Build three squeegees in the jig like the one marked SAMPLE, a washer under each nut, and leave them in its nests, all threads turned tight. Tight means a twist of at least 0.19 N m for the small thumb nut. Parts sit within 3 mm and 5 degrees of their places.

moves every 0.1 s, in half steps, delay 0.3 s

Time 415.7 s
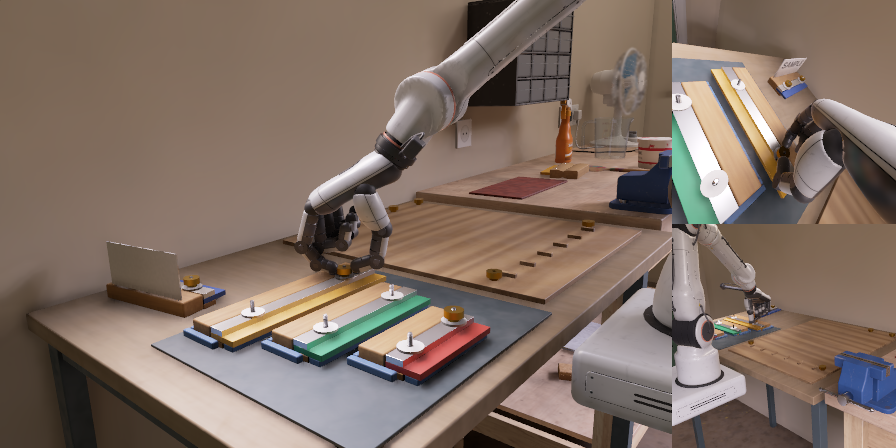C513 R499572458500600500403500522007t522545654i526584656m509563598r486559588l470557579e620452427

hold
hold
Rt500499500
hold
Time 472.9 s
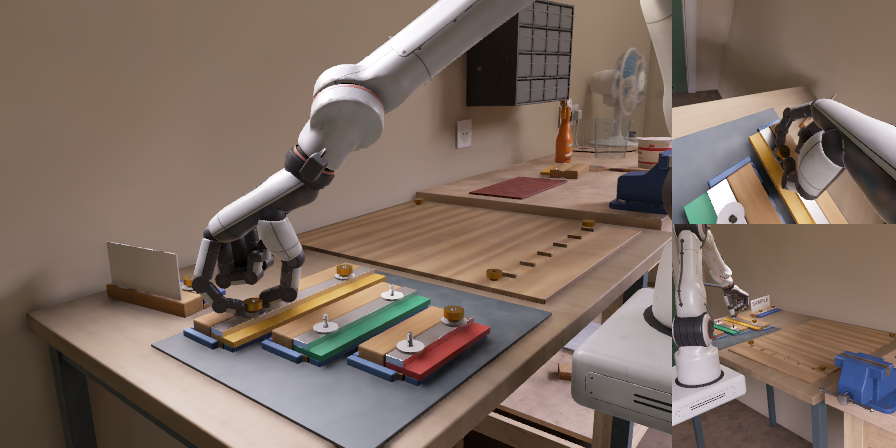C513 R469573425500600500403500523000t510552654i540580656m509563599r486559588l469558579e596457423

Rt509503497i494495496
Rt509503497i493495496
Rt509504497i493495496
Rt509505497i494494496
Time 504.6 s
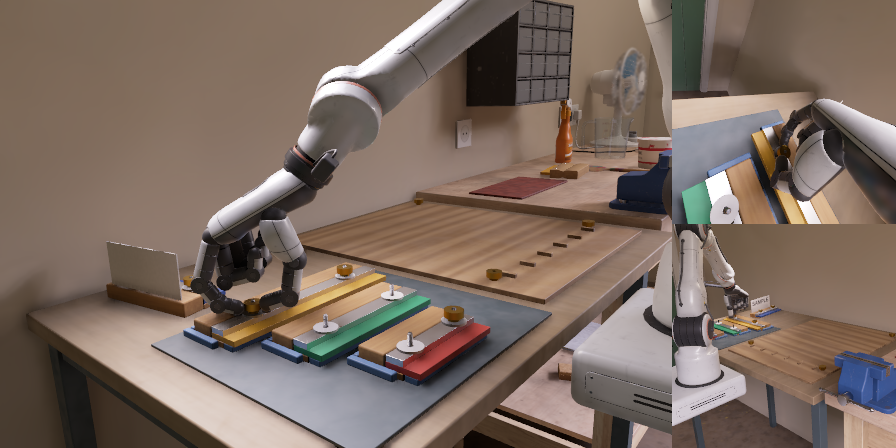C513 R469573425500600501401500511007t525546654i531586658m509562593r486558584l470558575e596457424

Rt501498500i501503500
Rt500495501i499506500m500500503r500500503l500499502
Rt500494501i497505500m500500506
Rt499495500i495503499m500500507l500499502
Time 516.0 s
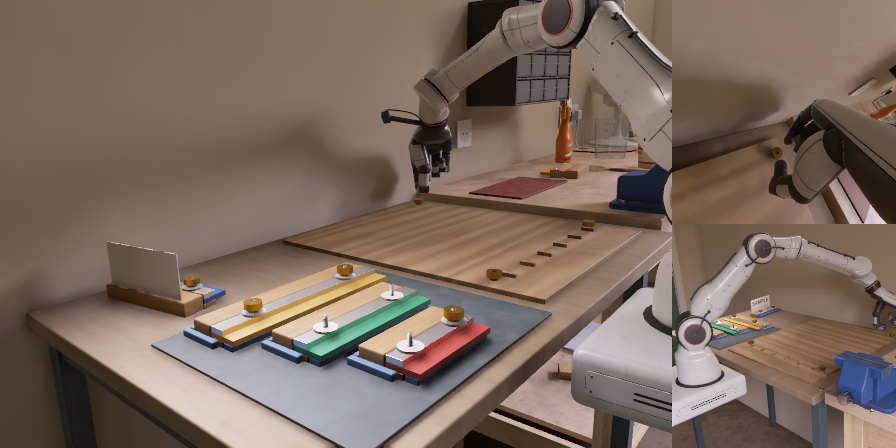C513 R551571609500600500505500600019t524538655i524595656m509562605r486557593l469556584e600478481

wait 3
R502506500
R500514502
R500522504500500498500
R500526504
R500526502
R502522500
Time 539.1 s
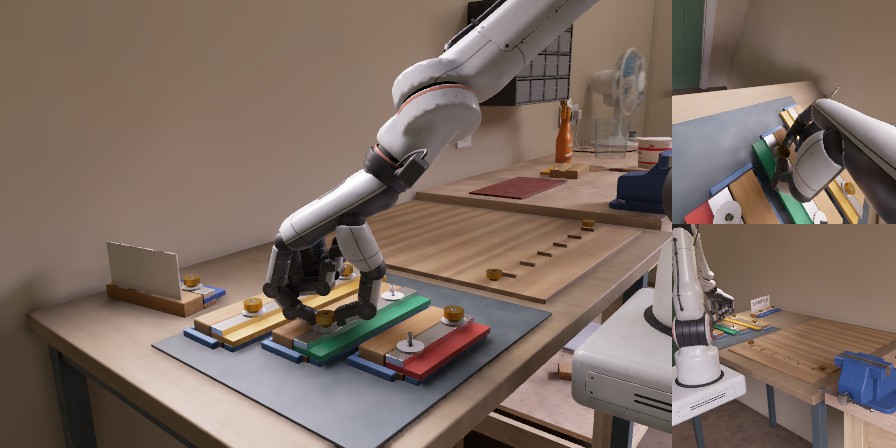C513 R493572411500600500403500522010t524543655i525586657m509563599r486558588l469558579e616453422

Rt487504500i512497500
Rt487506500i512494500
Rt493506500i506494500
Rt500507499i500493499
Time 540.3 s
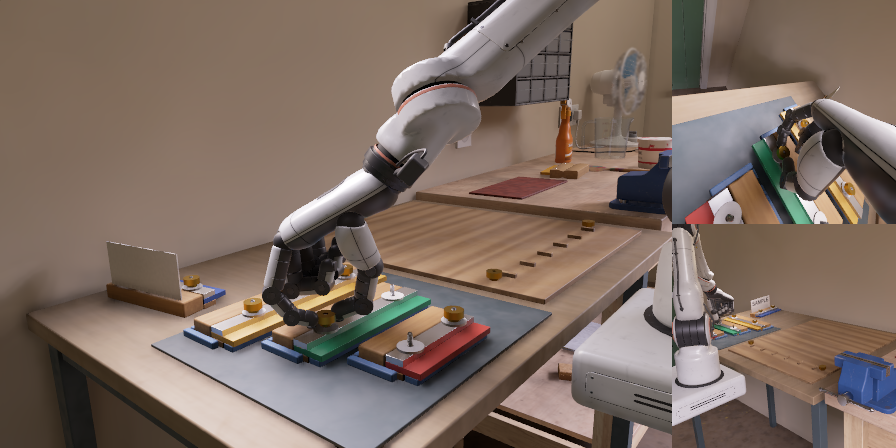C513 R493572411500600500403500522001t513549655i536581657m509563599r486558588l469558579e616453422

Rt509505497i495495497
Rt508506497i496495497
hold
Rt503498500i499503500
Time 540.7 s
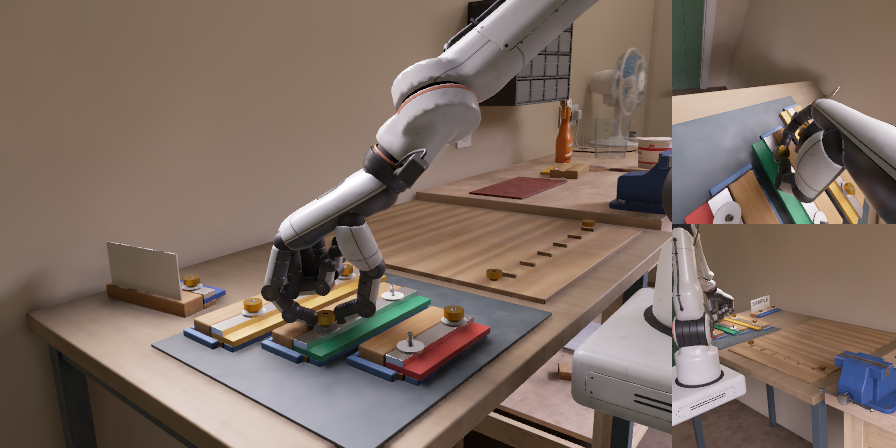C513 R493572411501600500403500522007t520545655i528584657m509563599r486558588l469558579e616453422

Rt501495500i500506500
Rt499496500i501505500
Rt494498500i506502500
Rt488502500i511498500
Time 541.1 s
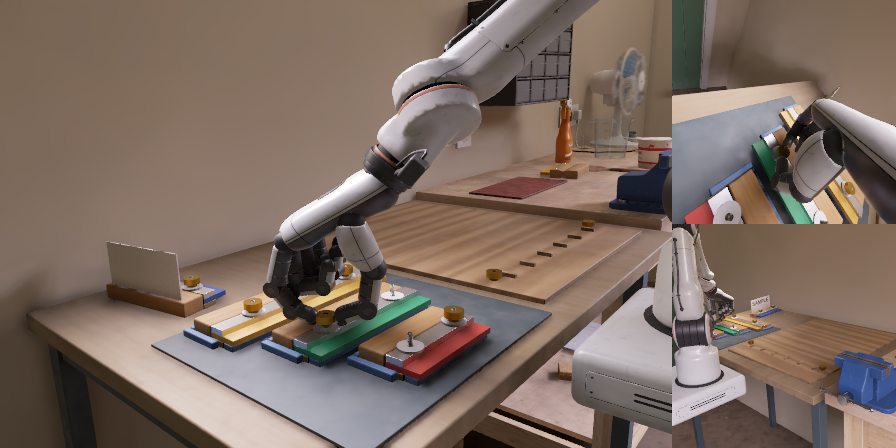C513 R493572411500600500403500522011t524543655i525587656m509563599r486558588l469558579e616453422

Rt486505500i513495500
Rt491506500i509494500
Rt498507499i503493499
Rt504509499i497492498
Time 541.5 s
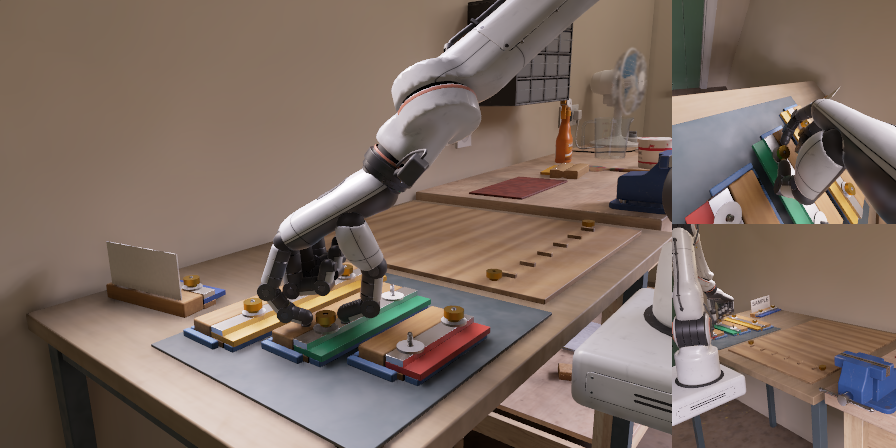C513 R493572411500600500403500522011t512543655i537587656m509563599r486558588l469558579e616453422

Rt506509498i495491497
Rt506505499i495494498
Rt506504499i496496498
Rt506503499i495496498
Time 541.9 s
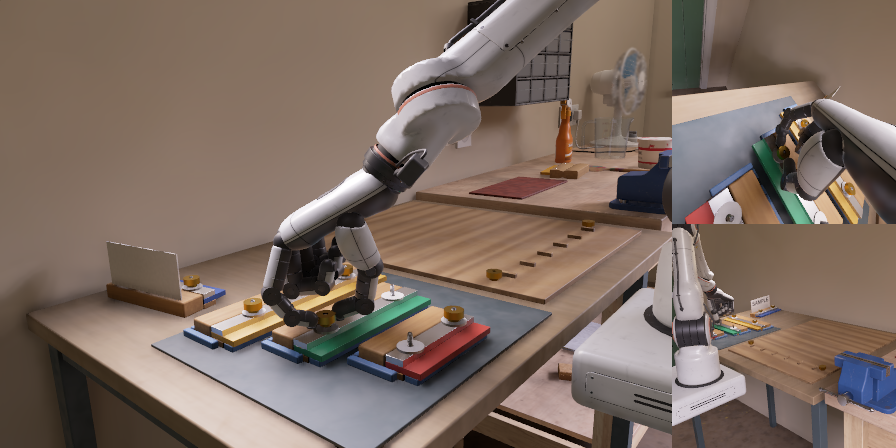C513 R493572411500600500403500522000t511550654i538580656m509563599r486558588l469558579e616453422

Rt508504498i495496497
Rt509504497i495496497
Rt509504497i494496497
Rt509505497i494496497
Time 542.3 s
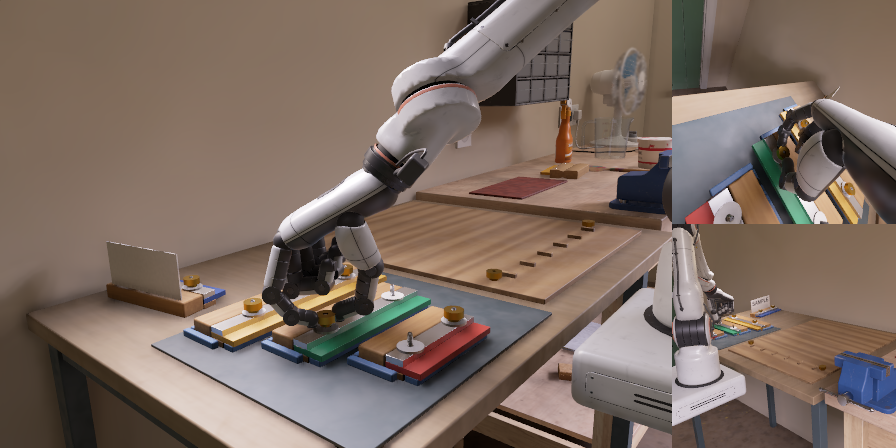C513 R493572411500600500403500522003t514548655i535581657m509563599r486558588l469558579e616453422

Rt509506497i495495497
hold
Rt503499500i498502500
Rt502496500i500505500
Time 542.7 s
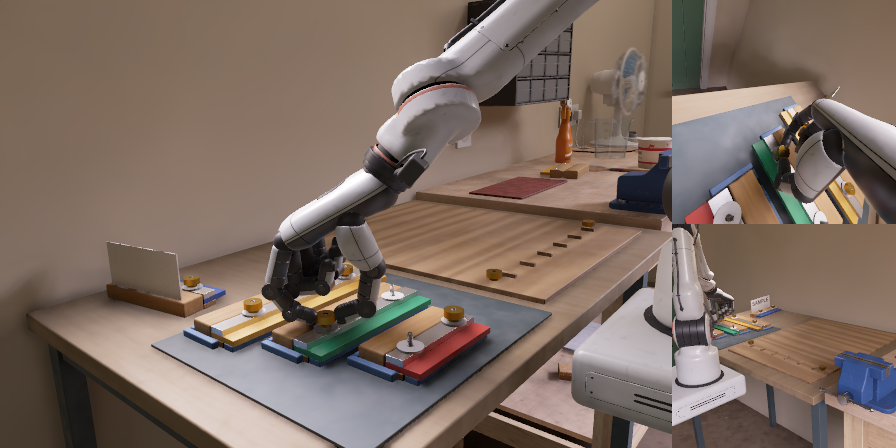C513 R493572411500600500403500522007t521545655i527584656m509563599r486558588l469558579e616453422

Rt501496500
Rt497497500i504503500
Rt490500500i509500500
Rt486504500i513496500
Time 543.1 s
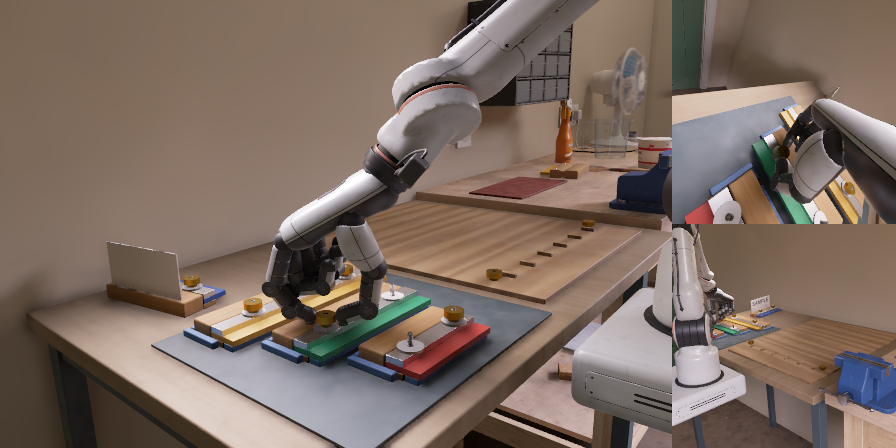C513 R493572411500600500403500522013t524541655i526588656m509563599r486558588l469558579e616453422

Rt487506500i511495500
Rt494507500i505494500
Rt502508499i499493499
Rt506509498i495491497
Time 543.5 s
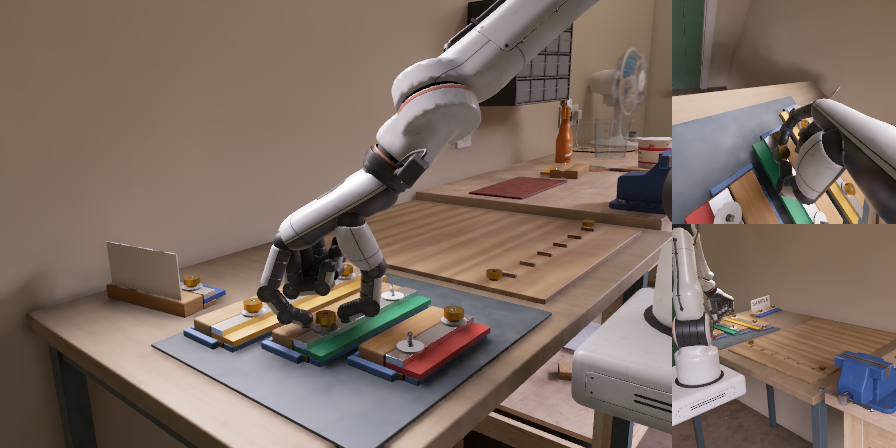C513 R493572411500600500403500522009t510544655i539586656m509563599r486558588l469558579e616453422

Rt507507499i495493498
Rt506505499
Rt506504499i496496498
Rt507503498i495496497
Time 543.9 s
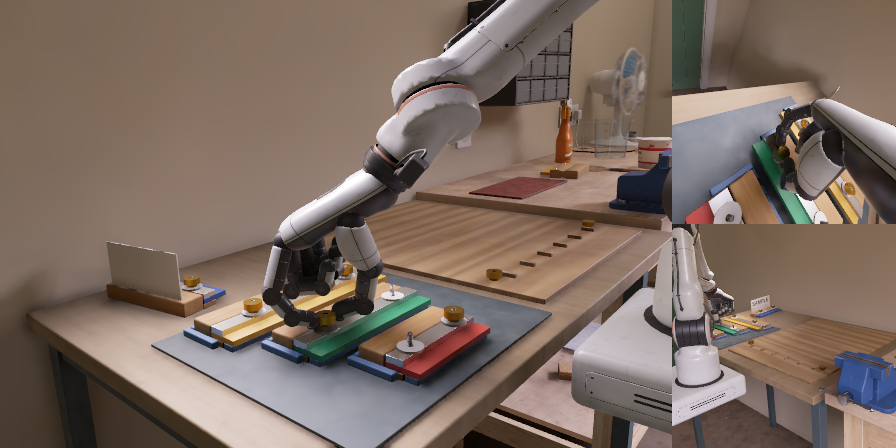C513 R493572411500600500403500522000t511550655i538580656m509563599r486558588l469558579e616453422

Rt509503497i495496497
Rt510504497i495496497
Rt510505497i495496497
Rt509506497i494495497
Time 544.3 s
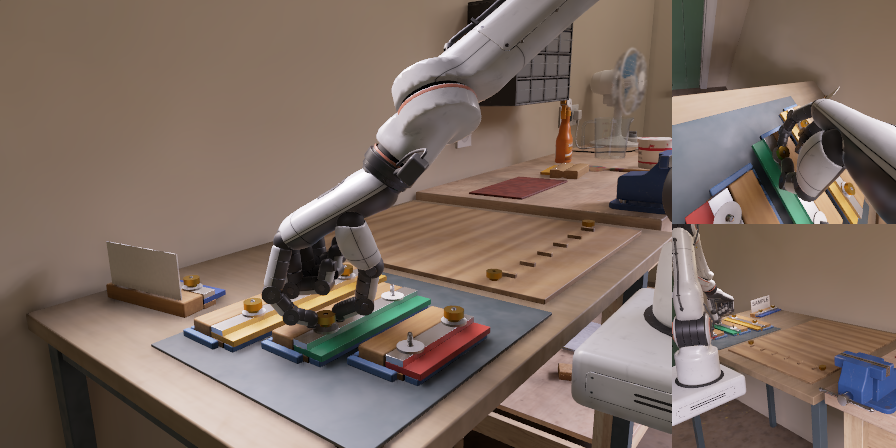C513 R493572411500600500403500522004t514548655i534582657m509563599r486558588l469558579e616453422

Rt509507497
Rt504499500i497501500
Rt502497500i499504500
Rt501495500i500506500
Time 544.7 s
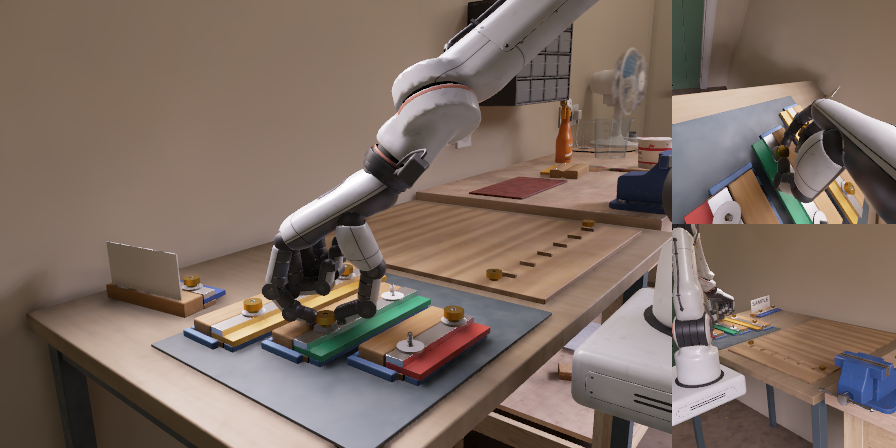C513 R493572411500600500403500522007t522545655i526584656m509563599r486558588l469558579e616453422

Rt499497500i502504500
Rt493499500i507501500
Rt488503500i512497500
Rt487506500i513494500
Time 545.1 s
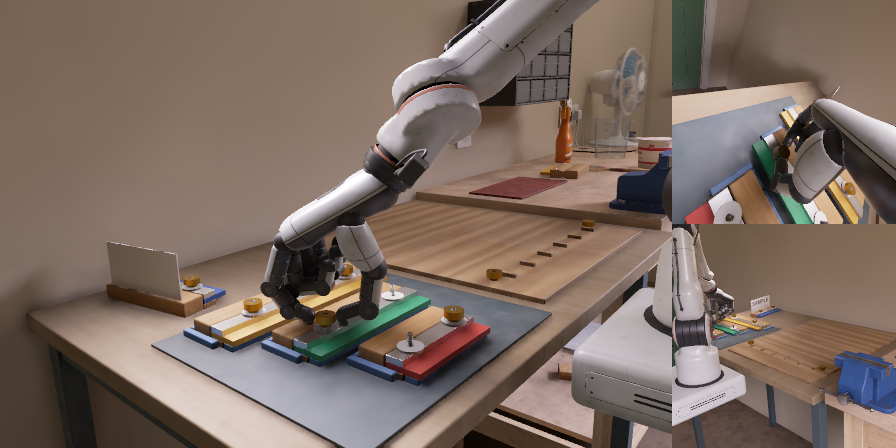C513 R493572411500600500403500522014t524541655i525589656m509563599r486558588l469558579e616453422

Rt492506500i508494500
Rt499507499i501493499
Rt504509498i496492498
Rt506509498i495491497
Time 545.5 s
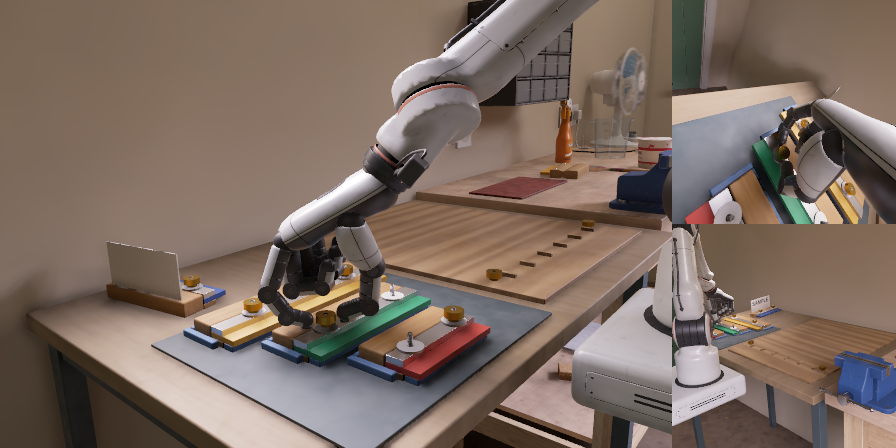C513 R493572411500600500403500522007t509545655i540584657m509563599r486558588l469558579e616453422

Rt506506499i496494498
Rt506505498i495495497
Rt507504498i495496497
Rt508504498i494496497
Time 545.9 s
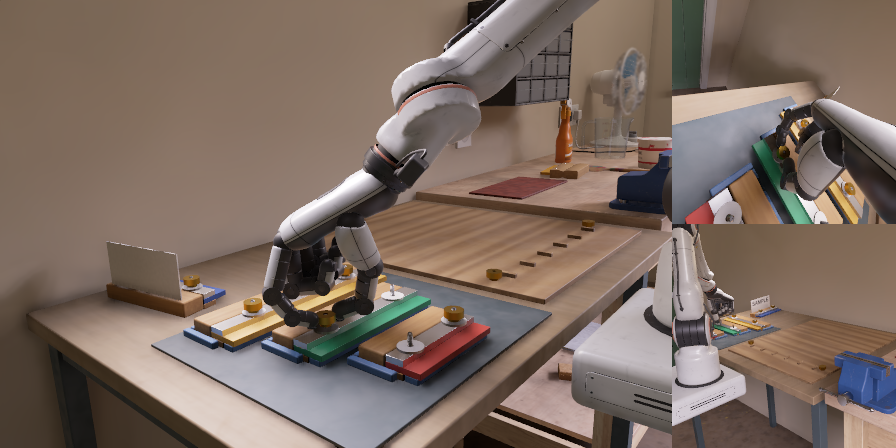C513 R493572411500600500403500522000t511550655i538580657m509563599r486558588l469558579e616453422

Rt509504498i494496497
Rt510505497i494496497
Rt510506497i495495497
Rt509506497i496494497
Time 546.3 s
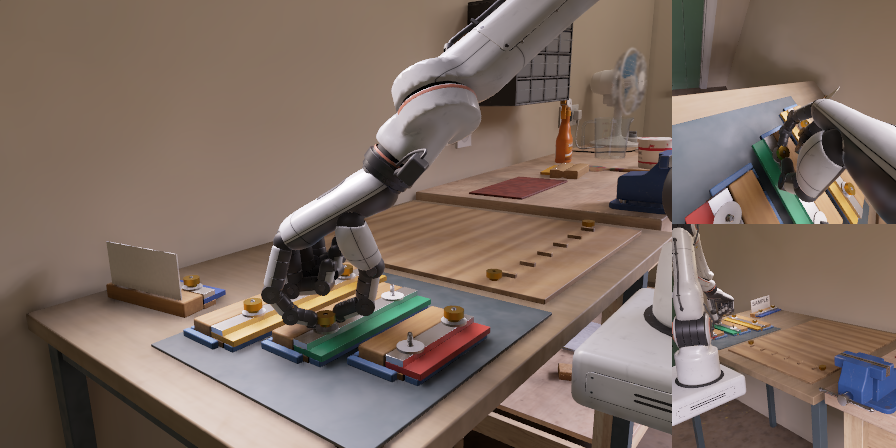C513 R493572411500600500403500522005t515547655i532583657m509563599r486558588l469558579e616453422

Rt507507497i498494497
Rt503498500i499502500
Rt502495500i500505500
Rt500495500i501505500
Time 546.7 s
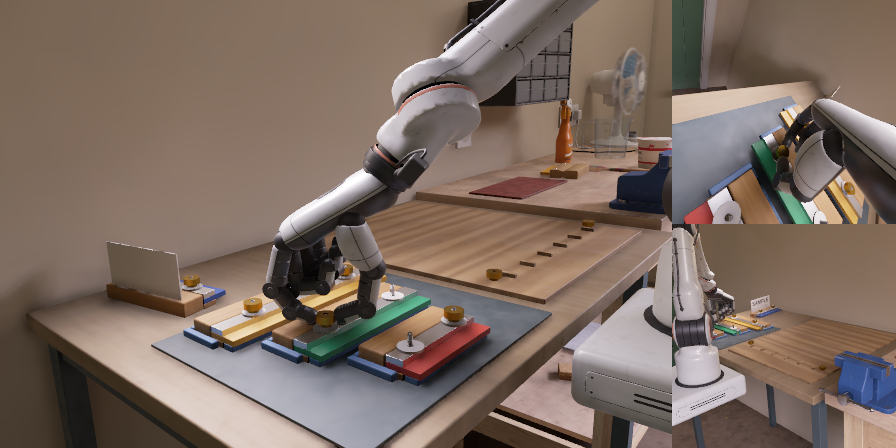C513 R493572411500600500403500522007t523545655i525584657m509563599r486558588l469558579e616453422

Rt495498500i505503500
Rt489501500i510499500
Rt486505500i512495500
Rt490506499i510494499
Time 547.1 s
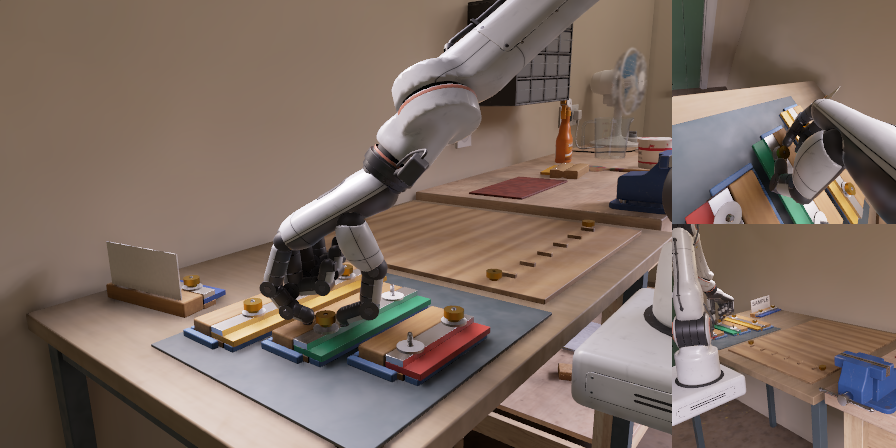C513 R493572411500600500403500522015t523540655i527590657m509563599r486558588l469558579e616453422

Rt496507499i504494499
Rt503508498i498492498
Rt506509499i495491498
Rt506506499i495493498
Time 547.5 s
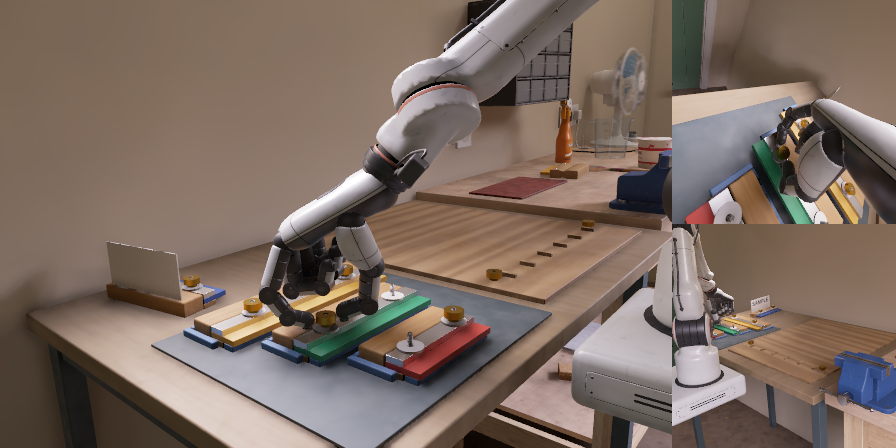C513 R493572411500600500403500522007t509545655i540584656m509563599r486558588l469558579e616453422

Rt506505499i496495498
Rt507505498i495495497
Rt508504498i495496497
Rt509504498i494496497
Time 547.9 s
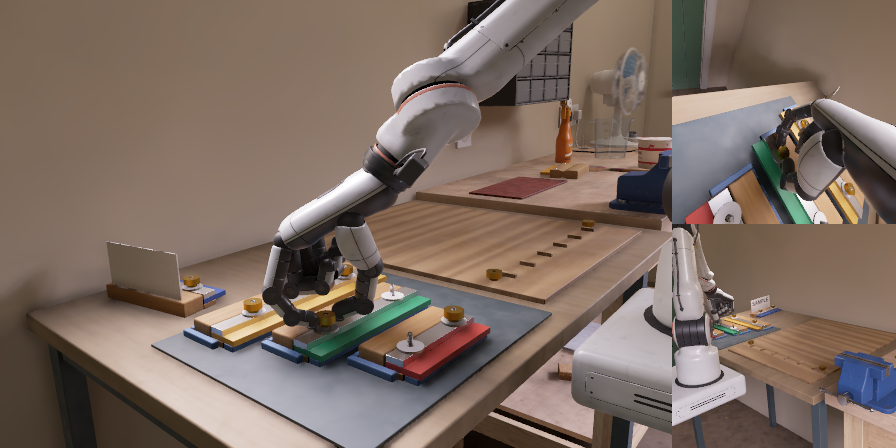C513 R493572411500600500403500522001t511549655i537581657m509563599r486558588l469558579e616453422

Rt510504497i494496497
Rt510505497i495495497
Rt509506497i496494497
Rt507507497i497494497
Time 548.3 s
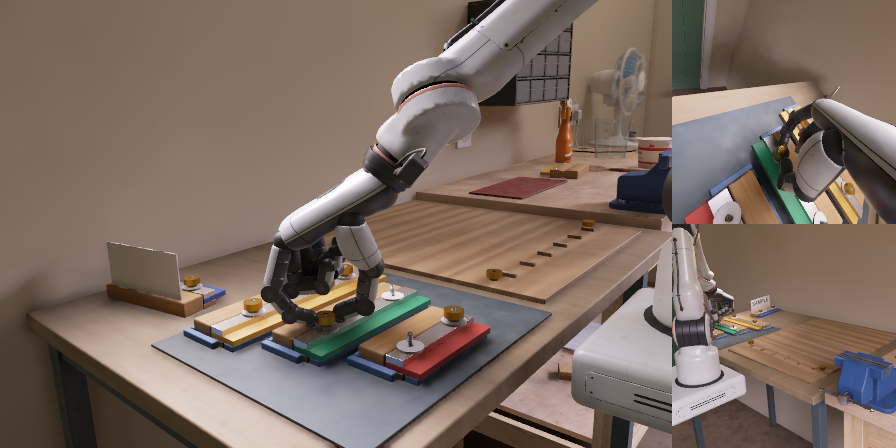C513 R493572411500600500403500522006t517547655i531584657m509563599r486558588l469558579e616453422

Rt503499500i497501500
Rt502496500i499504500
Rt501495500i500505500
Rt497497500i503504500
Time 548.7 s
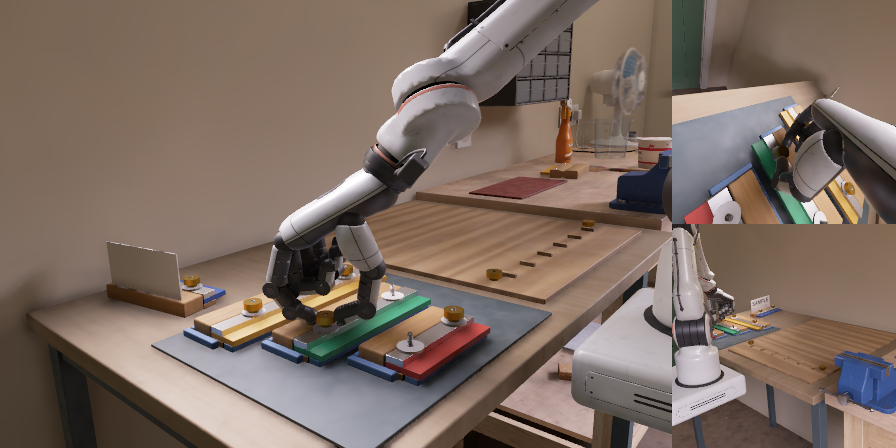C513 R493572411500600500403500522008t524545655i525585657m509563599r486558588l469558579e616453422

Rt491500500i508500500
Rt487504500i513497500
Rt487506500i512494500
Rt493506499i506494499
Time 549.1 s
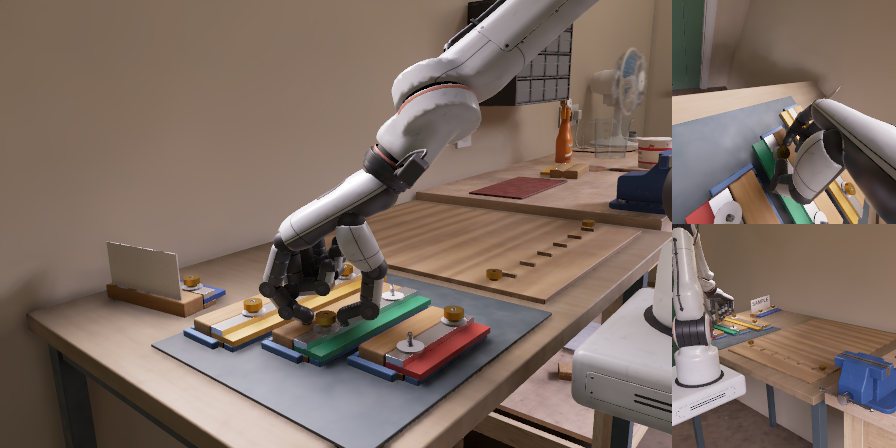C513 R493572411500600500403500522015t520540655i529590657m509563599r486558588l469558579e616453422

Rt500507499i499493499
Rt505509498i495491497
Rt506509498i495492497
Rt506505499i496494498
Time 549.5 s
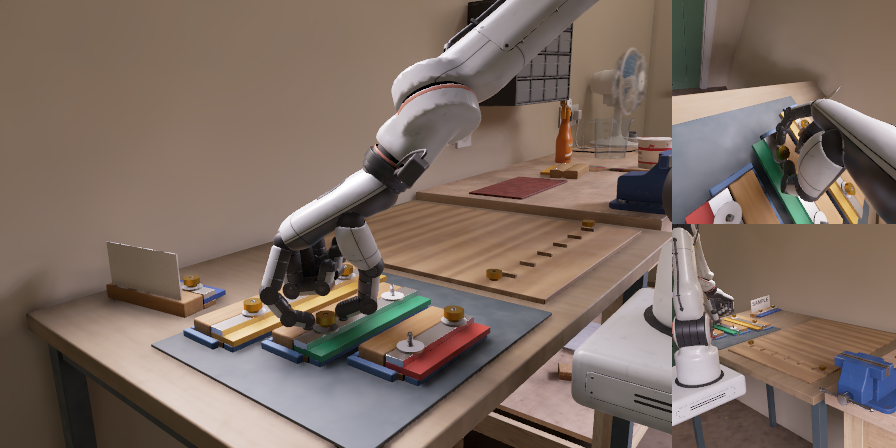C513 R493572411500600500403500522004t509548655i540582656m509563599r486558588l469558579e616453422

Rt507504499i496495498
Rt508503498i496495497
Rt509503498i495495497
Rt509504497i494496496
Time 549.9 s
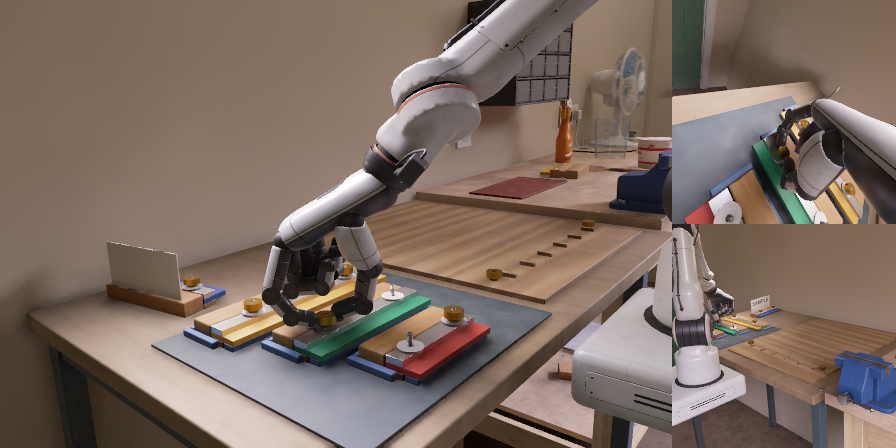C513 R493572411500600500403500522001t512550655i537581657m509563599r486558588l469558579e616453422

Rt509505497i494496497
Rt508506497i494495497
Rt508506497
hold
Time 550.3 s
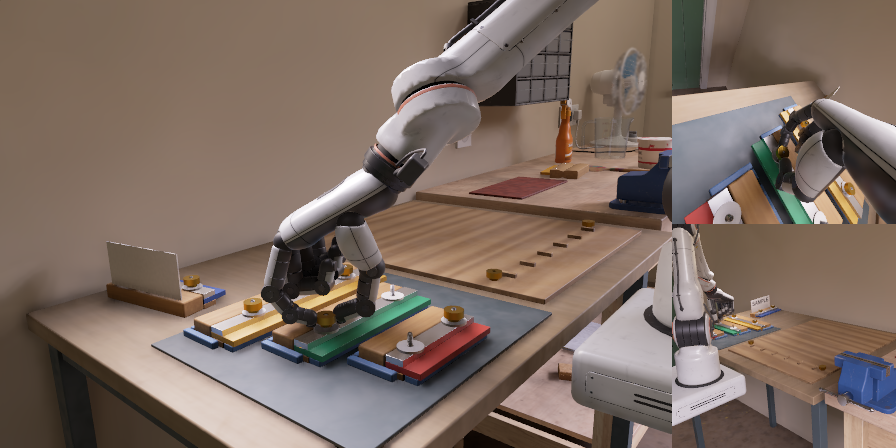C513 R493572411501600500403500522006t519546655i530584656m509563599r486558588l469558579e616453422

Rt502498500i499503500
Rt500495500i499506500
Rt499496500i501506500
Rt494498500i506502500
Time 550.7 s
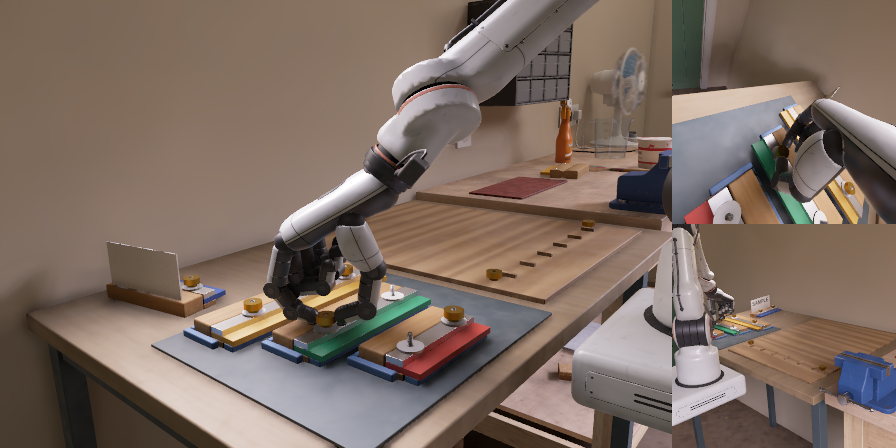C513 R493572411501600500403500522008t524544655i526584656m509563599r486558588l469558579e616453422

Rt488502500i511498500
Rt486505500i513495500
Rt491506500i509494500
Rt498507499i502493499
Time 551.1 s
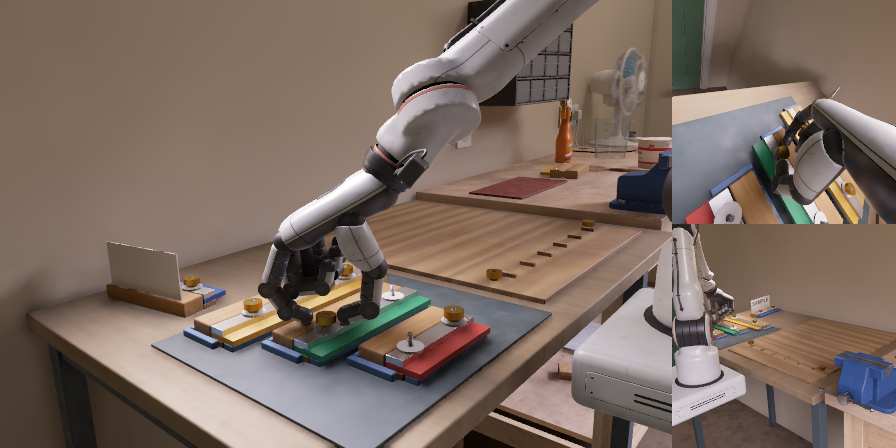C513 R493572411500600500403500522014t518541655i532589657m509563599r486558588l469558579e616453422

Rt504509499i497492498
Rt506509498i495491497
Rt506505499i496494498
Rt506504499i496495498
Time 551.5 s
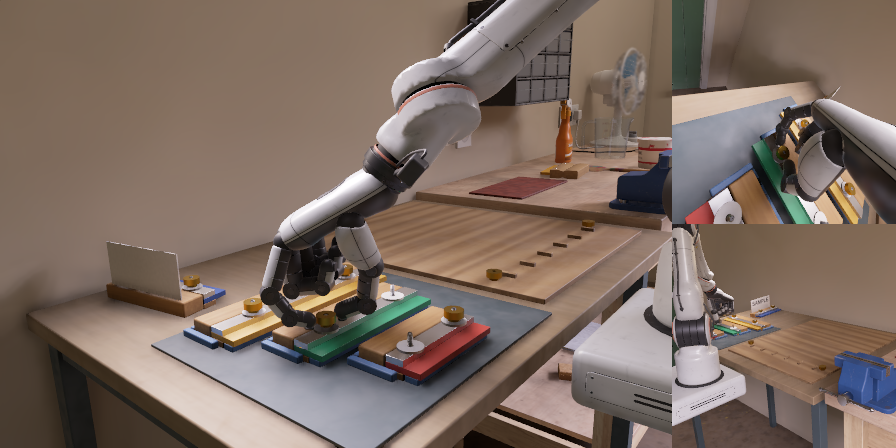C513 R493572411500600500403500522001t510549654i539581656m509563599r486558588l469558579e616453422

Rt507503498i495496497
Rt508504498i495496497
Rt508504497i494496497
R504504496t509504497i494496497
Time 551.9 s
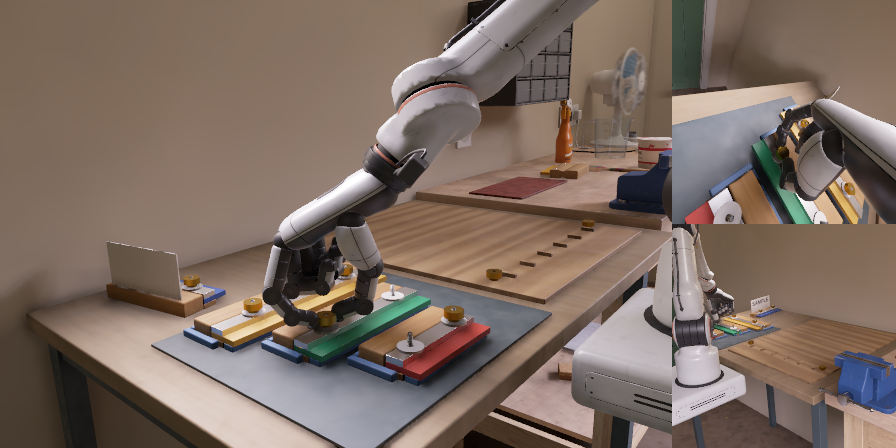C513 R493572411500600500403500522001t513549655i536581657m509563599r486558588l469558579e616453422

Rt509505497i494496497
Rt509506497i496495497
Ri497495498
Rt503499500i498502500
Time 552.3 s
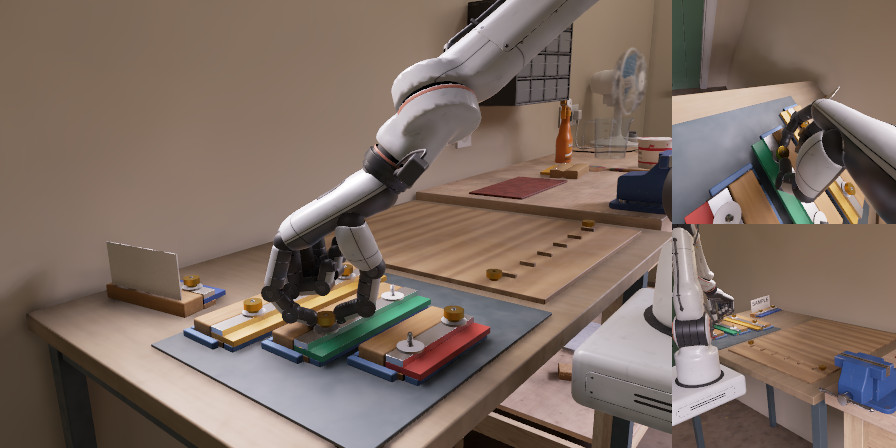C513 R493572411500600500403500522007t519545655i529583656m509563599r486558588l469558579e615453422

Rt502496500i499505500
Rt501496500i500506500
Rt497497500i504504500
Rt490501500i509500500
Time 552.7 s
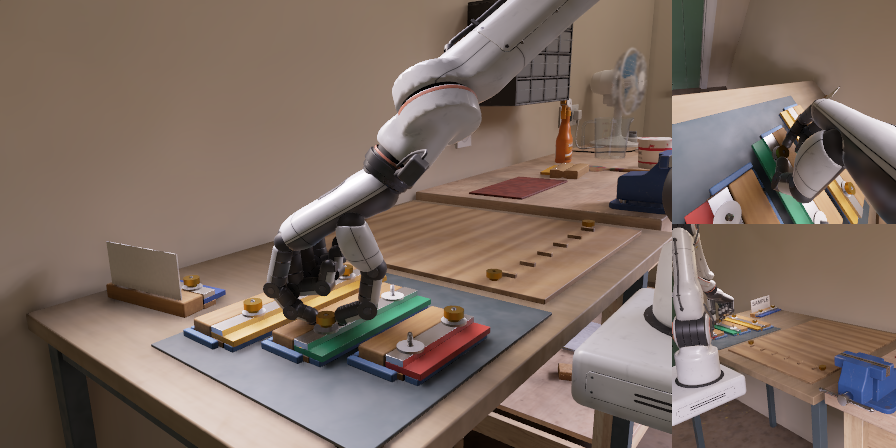C513 R493572411500600500403500522010t524543655i525586656m509563599r486558588l469558579e616453422

Rt486504500i513496500
Rt488506500i512494500
Rt494506500i505494500
Rt502508499i499492499
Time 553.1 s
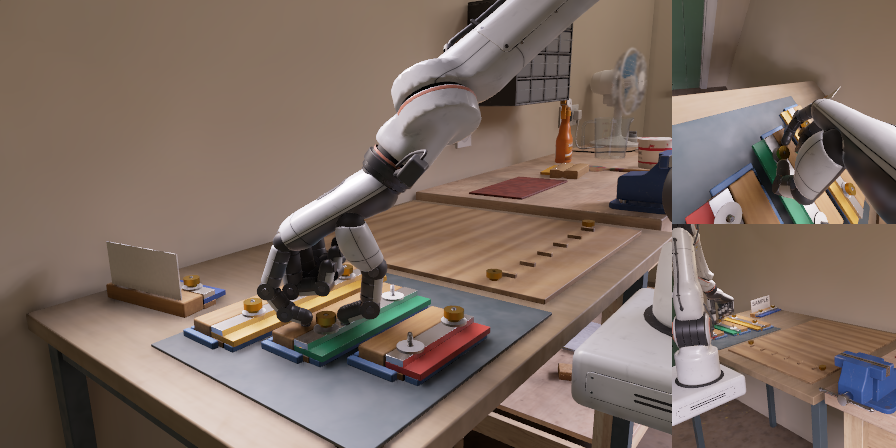C513 R493572411500600500403500522012t514542655i535588656m509563599r486558588l469558579e615453422

Rt506509498i495491497
Rt507507499i495493498
Rt506505499
Rt507504499i496496498
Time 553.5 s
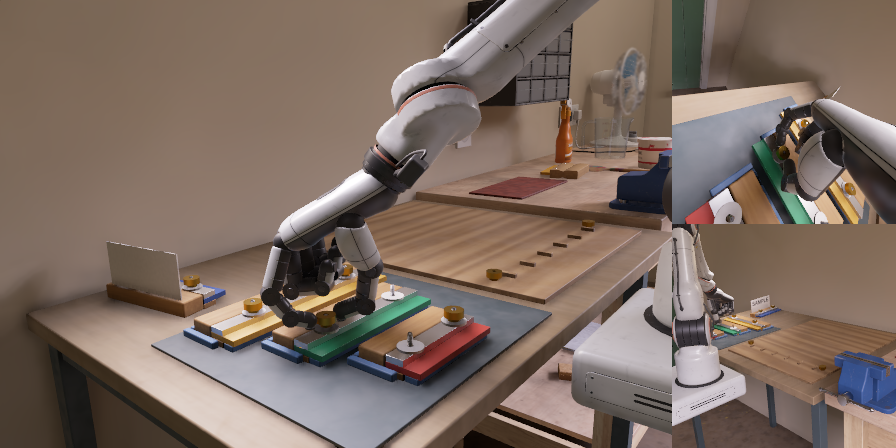C513 R493572411500600500403500522000t511550654i539580656m509563599r486558588l469558579e615453422

Rt507504498i495496497
Rt508504497i494497497
Rt509504497i494496497
Rt510505497i495496497
